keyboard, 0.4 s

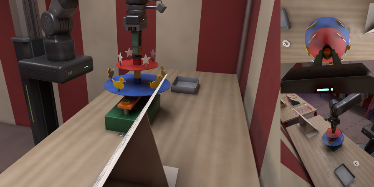R -13 170 837, 0 100 0, -26 0 -97, 29. Base. Camera 426, 0 38 93, 100 1 0

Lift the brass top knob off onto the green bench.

> w1 q33 x28
